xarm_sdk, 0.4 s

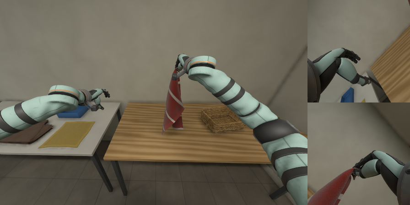R 633 -121 611, 76 8 -64, 64 7 77, 0, tips 14 32 105, 19 43 106, 3 36 104. L 550 250 462, 47 -8 -88, -87 13 -47, 60, tips 12 -3 104, 18 -76 105, 3 -75 105. Base. Head 0 30. Camera 95 1 733, 86 0 -52, 0 -100 0
right.set_servo_cartesian([632.6, -121.0, 611.1, 129.9, 0.2, 96.3])
right.set_gripper_position(0)
right.move_thumb(13.9, 32.2, 105.1)
right.move_index(19.0, 43.0, 105.8)
right.move_middle(3.3, 36.1, 103.8)
left.set_servo_cartesian([550.5, 249.6, 461.6, -151.9, -0.3, -98.6])
left.set_gripper_position(633)
left.move_thumb(12.3, -2.9, 104.2)
left.move_index(18.1, -75.6, 105.4)
left.move_middle(2.9, -75.5, 105.3)
base.move(0.0, 0.0, 0.0)
head.move(-0.1, 29.9)

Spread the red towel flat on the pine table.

right.set_servo_cartesian([632.4, -120.8, 611.3, 129.9, 0.2, 96.3])
right.move_thumb(18.0, 69.3, 82.6)
right.move_index(13.4, 15.9, 89.7)
right.move_middle(5.1, 27.6, 98.1)
left.set_servo_cartesian([550.6, 249.5, 461.6, -151.8, -0.3, -98.6])
left.set_gripper_position(635)
left.move_thumb(12.4, -2.6, 104.2)
left.move_index(18.0, -75.8, 105.4)
left.move_middle(3.0, -75.7, 105.3)
base.move(-0.1, 0.2, 0.0)
head.move(-0.1, 30.1)
